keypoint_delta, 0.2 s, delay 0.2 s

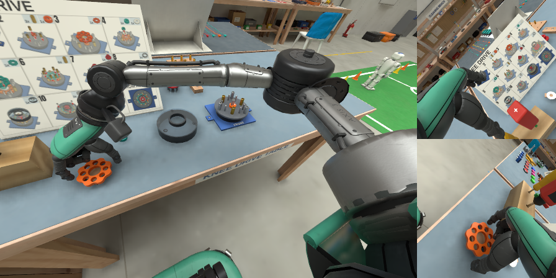R -228 342 181, 0 100 0, -85 0 -53, 55, tips 15 -1 124, 15 95 125, 6 43 74, -10 41 66, -22 39 59. L -409 53 177, -2 98 18, 9 18 -98, 96, tips 15 12 123, 21 -106 124, 4 -106 125, -13 -107 122, -28 -104 102. Base. Head -26 35. Camera 1167, 9 75 65, 99 -12 0

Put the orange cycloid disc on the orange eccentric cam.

R500500500490499494510499506t500509500i500492500m500500500r500500500l500500500 L500500500t500500500m500500500 B500500500
